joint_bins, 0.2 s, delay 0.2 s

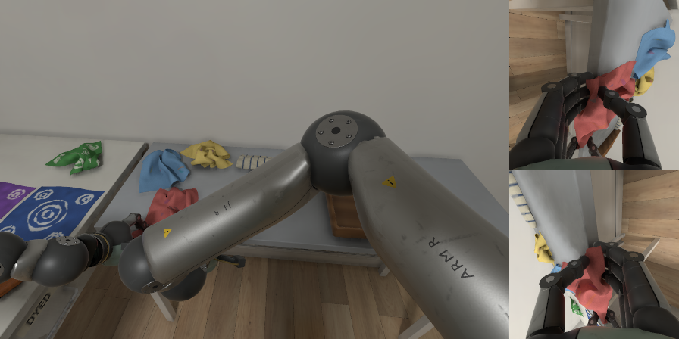R joints 100 -23 -114 98 -84 -35 39, 482 154 8, 72 6 -69, -70 6 -72, 9, tips 0 -16 145, 23 8 147, 0 11 147, -23 7 147. L joints 95 90 -121 139 -24 -42 -69, 483 325 13, 72 -7 -69, 70 6 72, 6, tips 0 13 145, 23 -10 147, 0 -11 147, -23 -10 147. Torso joints 615. Base. Camera 138 11 551, 75 6 -65, 9 -100 0

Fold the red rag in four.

128 128 128 128 128 128 128 0 128 131 128 128 127 129 128 125 128 128 128 128 128 128 128 128 128 128 128 0 128 126 128 128 131 128 128 131 128 128 131 128 128 128 128 128
